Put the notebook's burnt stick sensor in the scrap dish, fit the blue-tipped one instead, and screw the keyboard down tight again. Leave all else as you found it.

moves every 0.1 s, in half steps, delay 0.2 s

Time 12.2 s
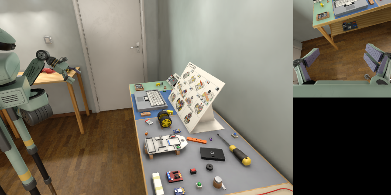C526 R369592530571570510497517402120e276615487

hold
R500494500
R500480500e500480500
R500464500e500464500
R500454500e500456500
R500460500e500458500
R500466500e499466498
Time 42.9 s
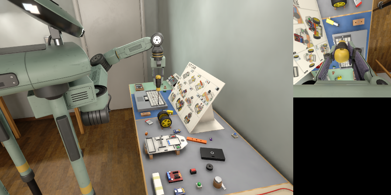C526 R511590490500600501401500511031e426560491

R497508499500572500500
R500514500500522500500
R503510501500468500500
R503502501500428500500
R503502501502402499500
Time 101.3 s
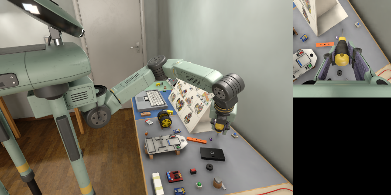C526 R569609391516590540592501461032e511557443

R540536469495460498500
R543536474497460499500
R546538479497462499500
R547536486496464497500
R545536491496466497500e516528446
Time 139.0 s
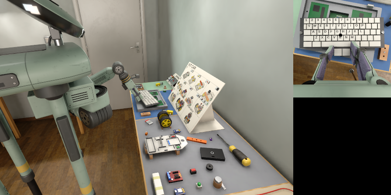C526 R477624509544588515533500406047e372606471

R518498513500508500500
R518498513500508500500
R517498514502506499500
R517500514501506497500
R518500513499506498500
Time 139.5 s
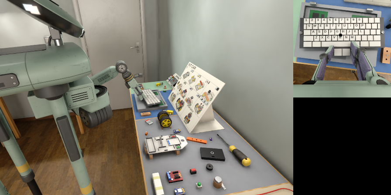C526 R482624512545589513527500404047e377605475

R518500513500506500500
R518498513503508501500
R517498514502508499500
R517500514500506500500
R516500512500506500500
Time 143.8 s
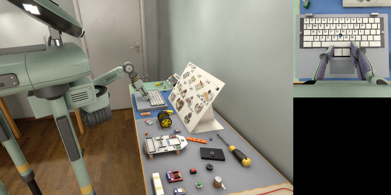C526 R491629519545589507515500401047e386606482

R504504498
R502504499502500499500
hold
R500504500
R500504500
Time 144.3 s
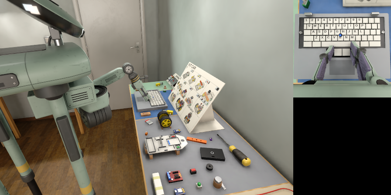C526 R491630519546588507515500401047e385607481

hold
R500502500500500500512
hold
hold
hold
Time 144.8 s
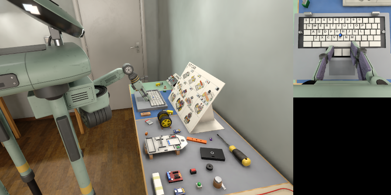C526 R491630519547588507515500401051e385607481

hold
hold
R498464496
R499432487501498502497
R517430456501492502500
R536446425500486504500
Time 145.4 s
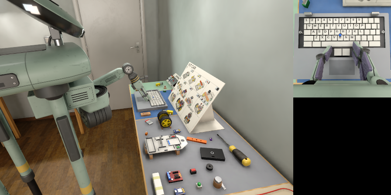C526 R491628519546588507515500401060e385606481

R552460403498482505500
R557466393498478505500e545442528
R559472387497476504500e558440530
R556480387496476502500e566436528
R557486384496474500500e575436527
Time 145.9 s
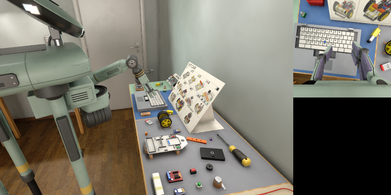C526 R501613499541590513528501404057e391591486

R557490384493472499500
R557494384493470499500
R561496382493468499500
R561496382494468497500
R561496382494468497500e649446493
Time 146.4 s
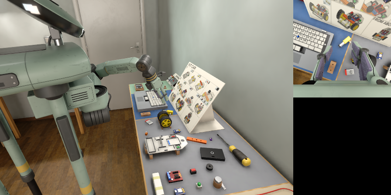C526 R516610468536591520551499414057e414572493

R561498387492468498500e661470485
R564500385492464498500e675490474
R565500386494464497500e665482452
R566500388494464497500e649474434
R569500389494462497500e651494421
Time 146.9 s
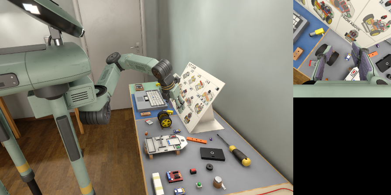C526 R532609437530592526575494434057e455559489

R571502392495460498500e641502411
R577504396496460500500e626496396
R579502399496460502500
R583502406500458504500
R586502411501456506500
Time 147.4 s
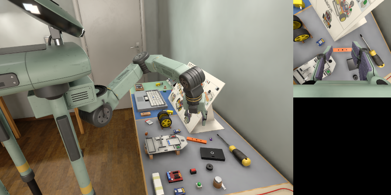C526 R551609408520593531593491465057e494556467

R590504411501454506500
R591506413501456506500
R585510423500462504500
R577518437501468502500
R566536462501478502500
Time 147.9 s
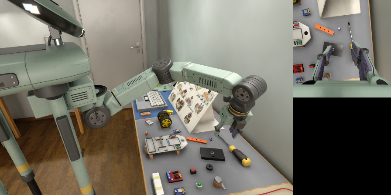C526 R574610383499593537600498506057e517559430

R549552485
R530542500501498497500
hold
hold
hold
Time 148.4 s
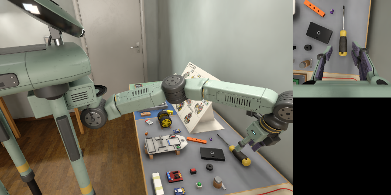C526 R589619373490592537597501523057e523569406

hold
hold
R499530510
R496558518
R496566518498502501500
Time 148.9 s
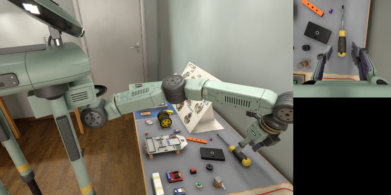C526 R589619374491593537597500523057e523569407

R498554513
R498534505
R499522503
hold
R500504500
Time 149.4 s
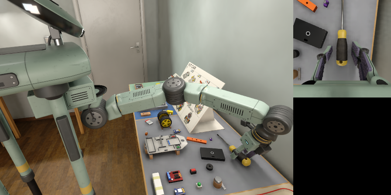C526 R588633377492593536598500522057e524574413

hold
R500504500501500502465
hold
hold
hold
hold
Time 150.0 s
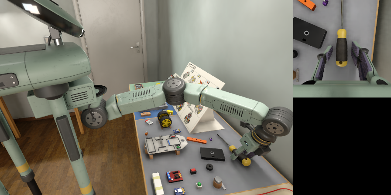C526 R589633377492593537598499522053e524575413

hold
hold
hold
hold
hold
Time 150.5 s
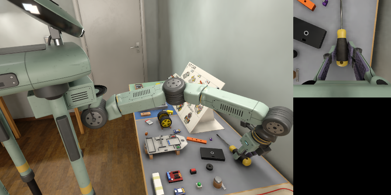C526 R589633377492593537598499522032e524575413

R493470492
R484436484
R455420481500504500500
R420432487500510500500
R400444496500512500500
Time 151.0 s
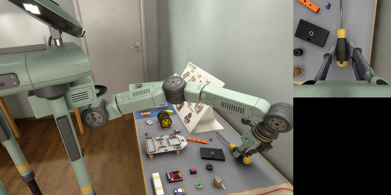C526 R587627376491593536598500522032e524572412

R389450502501512502500
R389456513500512504500
R390464529500512504500
R392472544499514503500
R392476557501516502500
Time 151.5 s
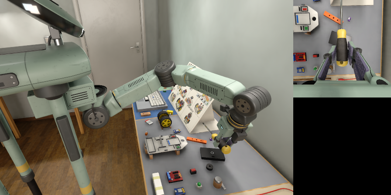C526 R562612375497593537599499511032e516558429

R396482569501516502500
R402486575499516503500
R411488583497518504500e430498596
R418490591497520504500e422514603
R425494601496522505500e410526607
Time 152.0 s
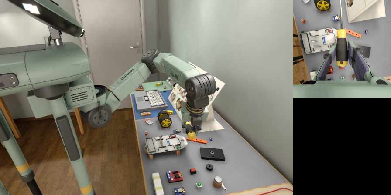C526 R534606390503593537600499496032e501549453

R430494605496522505500
R431496607493524504500e371526597
R428496606491526505500e344520586
R424496599490530508500e332526572
R420498595489536509500e311530554
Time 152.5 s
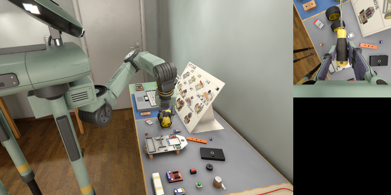C526 R514604417508595531597500475032e474555481

R414498589485542510500e294530529
R409496584482544512500e291534501
R402496579479550516500e300536478
R399496574479554521500e327524456
R395494562479556528500e364502445
